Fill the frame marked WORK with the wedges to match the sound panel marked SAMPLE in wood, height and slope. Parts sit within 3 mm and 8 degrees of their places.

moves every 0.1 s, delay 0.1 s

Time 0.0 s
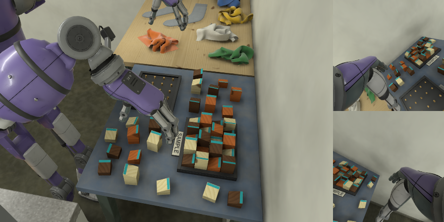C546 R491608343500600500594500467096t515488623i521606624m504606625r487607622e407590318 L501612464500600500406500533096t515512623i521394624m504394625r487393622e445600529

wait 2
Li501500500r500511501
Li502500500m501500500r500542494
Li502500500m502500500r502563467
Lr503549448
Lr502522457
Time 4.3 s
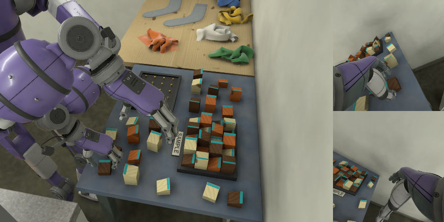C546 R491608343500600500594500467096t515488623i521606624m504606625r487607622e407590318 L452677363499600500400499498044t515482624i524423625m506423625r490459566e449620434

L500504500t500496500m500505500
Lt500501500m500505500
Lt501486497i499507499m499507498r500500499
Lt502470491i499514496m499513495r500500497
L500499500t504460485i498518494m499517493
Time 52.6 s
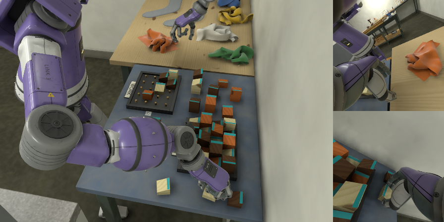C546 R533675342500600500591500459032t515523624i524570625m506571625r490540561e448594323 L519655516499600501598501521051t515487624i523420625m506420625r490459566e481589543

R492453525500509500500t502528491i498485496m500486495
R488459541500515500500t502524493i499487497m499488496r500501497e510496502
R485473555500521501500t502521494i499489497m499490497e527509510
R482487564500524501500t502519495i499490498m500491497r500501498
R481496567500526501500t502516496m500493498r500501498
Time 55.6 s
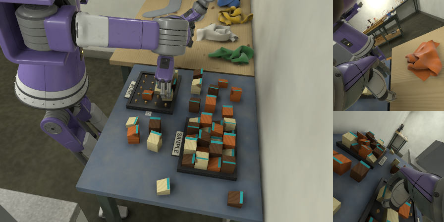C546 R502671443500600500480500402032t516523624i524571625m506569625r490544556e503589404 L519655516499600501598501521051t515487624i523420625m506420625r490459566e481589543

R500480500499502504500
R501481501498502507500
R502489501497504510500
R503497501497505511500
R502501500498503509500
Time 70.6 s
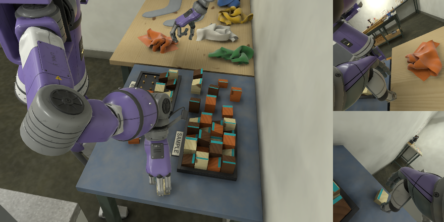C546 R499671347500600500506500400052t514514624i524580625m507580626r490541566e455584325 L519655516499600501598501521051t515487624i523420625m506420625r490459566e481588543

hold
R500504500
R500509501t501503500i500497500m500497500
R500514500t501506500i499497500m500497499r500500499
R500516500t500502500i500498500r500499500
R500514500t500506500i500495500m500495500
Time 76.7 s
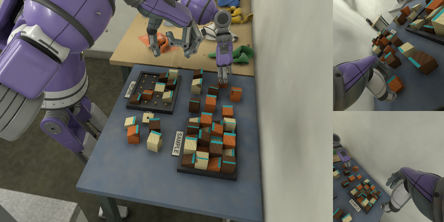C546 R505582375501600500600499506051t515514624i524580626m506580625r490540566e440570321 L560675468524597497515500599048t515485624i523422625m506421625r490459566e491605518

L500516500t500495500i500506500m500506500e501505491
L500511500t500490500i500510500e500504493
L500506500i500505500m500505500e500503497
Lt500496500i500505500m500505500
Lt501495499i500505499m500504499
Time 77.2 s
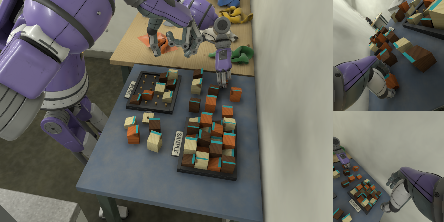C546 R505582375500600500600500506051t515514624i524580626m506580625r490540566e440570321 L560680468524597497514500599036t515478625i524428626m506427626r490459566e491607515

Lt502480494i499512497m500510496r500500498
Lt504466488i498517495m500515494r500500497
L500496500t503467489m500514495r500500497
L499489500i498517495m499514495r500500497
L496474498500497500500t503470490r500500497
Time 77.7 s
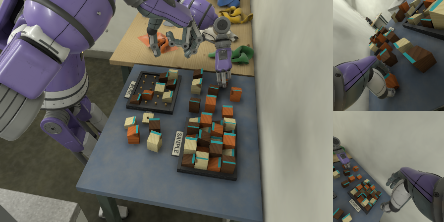C546 R505582375501600500600499506051t515514624i524580626m506580625r490540566e440570321 L560678468524597497514500599032t515477624i524430625m506429625r490459562e491606516

L489461495500493500500t503472491i498515496m499513496r500500497
L479459490500487500500t502475493i499514497m500511497r500499497
L470465486500481500500t502477493i499513497m500510497r500499497e492459537
L466472484500479500500t502478494i499512497r500499497e495452526
L468481484499480501500t502480495i498511497m500509497e498456513
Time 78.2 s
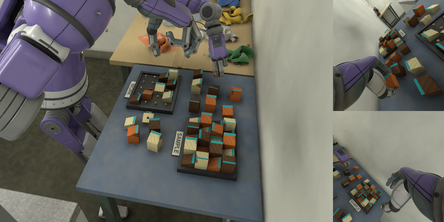C546 R505582375501600500600499506051t515514624i524580626m506580625r490540566e440570321 L549659463525597504488499599033t515477624i524430626m506429625r490458557e487587534

L470491484499482501500t502481495r500499498e501461502
L472498487499484502500e502472497
L472498487499484502500e500489500
L472499487499483501500t502478494i499512497m499510497e498508503
L464499482500477500500t502477494i499513497
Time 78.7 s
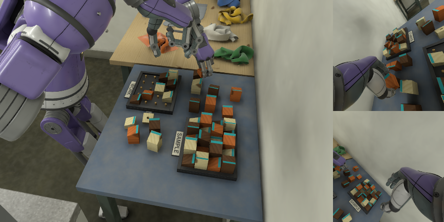C546 R505582375500600500600500506051t515514624i524580626m506580625r490540566e440570321 L534657456521597510459499591033t515477624i523430625m506429625r490457556e487578535

L454499477500470500500m500511497
L447499472500464499500
L442499470500460499500e519533451
L441499470500460499500e520532434
L444499472501463500500e514535426
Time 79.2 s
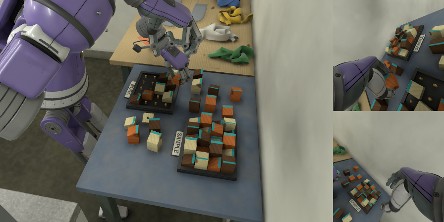C546 R505582375500600500600500506051t515514624i524580626m506580625r490540566e440570321 L506656442512597520413500549033t515478624i524430625m507429625r490457555e493595518

L453501478501470500500t502478494i498512497m499510496e505533433
L465503484501478500500e500523447
L480510491501487500500t502479495i499511497m499509497e499508466
L491521496e498504483
L498529499501498501500t503477494i499512497m500510497e497508494
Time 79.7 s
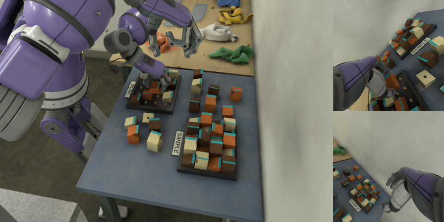C546 R505582375501600500600499506051t515514624i524580626m506580625r490540566e440570321 L490661435504597523401501516033t515478624i524430625m506429625r490457555e495604495

L500533500e495513498
L500527500
L500517500500501500500
L499509500
L500503500
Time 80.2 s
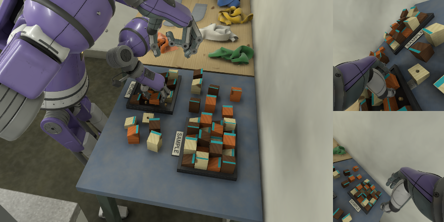C546 R505582375501600500600499506051t515514624i524580626m506580625r490540566e440570321 L490672435504597524401500516033t515478624i524430625m507429625r490457555e493609495

hold
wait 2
L500500501500499500500
L501502501500499499500
L501504501
L500505500
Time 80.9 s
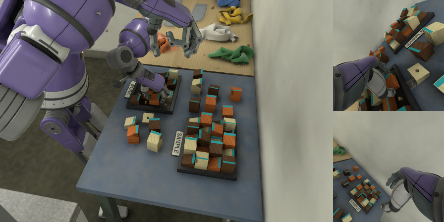C546 R505582375501600500600499506051t515514624i524580626m506580625r490540566e440570321 L490673435504597524401501515033t515478624i524430625m507429625r490457555e493610495

L500506500
L500506500
L500506500
L500506500
L500505500
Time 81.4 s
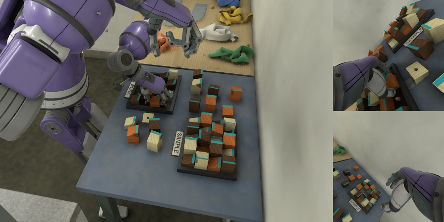C546 R505582375501600500600499506051t515514624i524580626m506580625r490540566e440570321 L490676435504597524401501515033t515478624i524430625m507429625r490457555e492612495

L500503500
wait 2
L500500500t501484496i499508498m499507498
L500499500t500495499i500502499m500502499
Lt500501500i500499500m500499500
L500499500t500501500i500499500m500499500
L500496500t500502500i500498500m500498500
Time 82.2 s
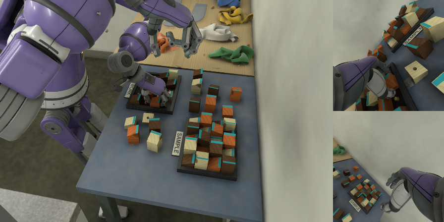C546 R505582375501600500600499506051t515514624i524580626m506580625r490540566e440570321 L490677435504597524401501515036t515480624i524429625m506428625r490457555e492612495

L500492500t500502500i500498500m500498500
L500486500t500504500i500496500m500496500r500501502
L500481500t500502500m500497500r500501505e505489500
L499477498499502500500t500505500i500494500m500495500r500502508e506486500
L497476494499506500500t500503500
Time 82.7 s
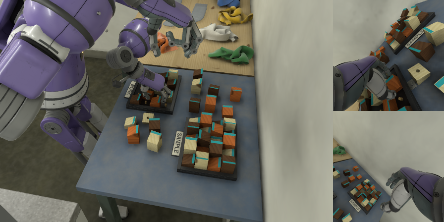C546 R505582375501600500600499506051t515514624i524580626m506580625r490540566e440570321 L490670435504597523401501515044t515483624i524424625m506424625r490458559e494607495

L492480485498515501500r500501505
L487484474496526502500
L484492466495534503500e505483498
L481498461494540504500r500500501e505482499
L481500459494542505500e504484500
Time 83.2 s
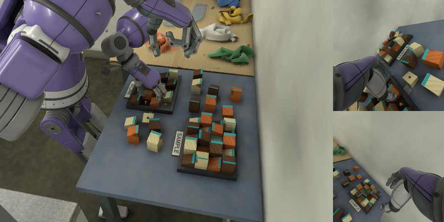C546 R505582375501600500600499506051t515514624i524580626m506580625r490540566e440570321 L485662422509598515416500554050t515486624i524420625m506420625r490460565e496599494

L480500457495544506500e504485498
L481500458496542507500e504483492
L482500459496541508500
L485500465497535507500e501490485
L489500473498527505500e499501488
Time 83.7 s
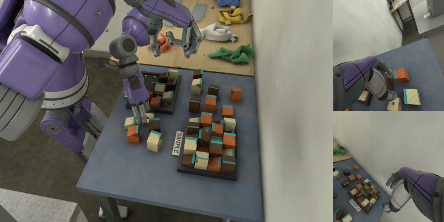C546 R505582375501600500600499506051t515514624i524580626m506580625r490540566e440570321 L475662400504600502476499597050t515486624i524420625m506420625r490460566e498591488

L493501483498516504500e498508493
L498502492499507502500e498510499
L500505498e497513502
L500507500e497514503
L500506500
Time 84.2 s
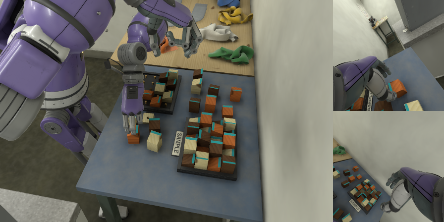C546 R505582375501600500600499506051t515514624i524580626m506580625r490540566e440570321 L472664394500600500497500600050t515486624i524420625m506420625r490460566e497596486

L500503500
hold
hold
L500504500
L500510500t500498500i500502500m500502500e497514503
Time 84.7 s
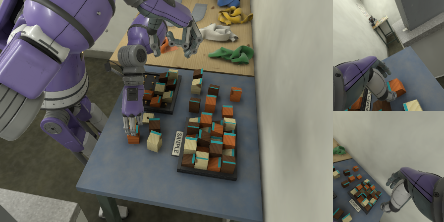C546 R505582375501600500600499506051t515514624i524580626m506580625r490540566e440570321 L472665394500600500497500600050t515486624i524420625m506420625r490460566e496598487

L500515500t500495500i499503500e494524505
L500518500t500498500i500502500m500502500e492527506
L500515500t500494500i500506500m500507500e493519504
L500509500t500496500i500505500m500505500
L500504500t500496500i500505500m500505500
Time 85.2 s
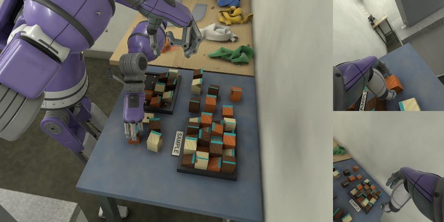C546 R505582375501600500600499506051t515514624i524580626m506580625r490540566e440570321 L472672394500600500497500600038t515480624i524427625m506427625r490460566e493608488

L500502500t500496500i500505500m500505500
Lt500499500i500501500m500501500
Lt501484496i499507498m500507497r500500498
L500499500t503469490i498514496m499513494r500500497
L500495500t504464487i498517495m499516494r500500497
L500487501500499501500t503466487r500500497
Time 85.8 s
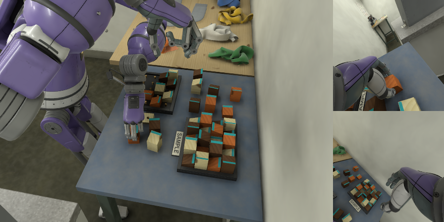C546 R505582375501600500600499506051t515514624i524580626m506580625r490540566e440570321 L472673394500600500497500600033t515477624i524429625m506429625r490460564e493608488

L503472506500496501500i498518495m500517494r500500497
L508458514500491500500t503468488r500500497
L516454529500481500500t503470490i498516496m500516495r500500497
L524458543500472500500t502473491i499515496m499514495r500499497e504483541
L530472553500465500500t502475493i499514497m499513496e499491548
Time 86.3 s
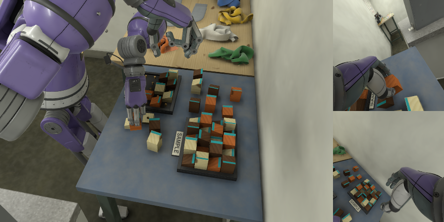C546 R505582375501600500600499506051t515514624i524580626m506580625r490540566e440570321 L477655403499600500477500597032t515476624i523429625m507429625r490460559e496600501

L532487558500461500500t502477493i499513497m499512496r500499498e492500548
L533496560501460500500t502479494i498512497r500499498e487504547
L533499559501461500500t502480495i498511498m500511497r500499499e485504542
L533501559501460499500m500510497r500498499e485503538
L532502557501462499500t502479495m500511497
